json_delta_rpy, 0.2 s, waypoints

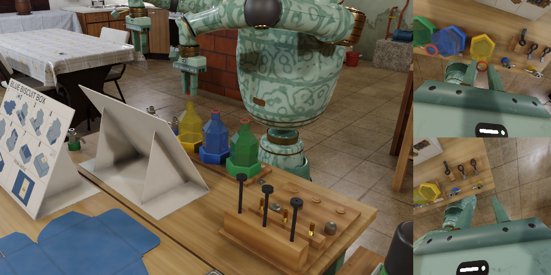R 397 -409 308, 0 0 -100, 1 -100 0, 43. L 400 -86 218, 0 0 -100, 13 -99 0, 26. Base. Camera 1096 867 590, -57 -71 -42, -78 63 1

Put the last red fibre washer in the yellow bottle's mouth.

{"left": {"position": {"x": 0.6, "y": 0.3, "z": -4.2}, "grip": 0.00}, "base": {"forward": 0.1, "left": 0.0, "turn_left": 0.0}}
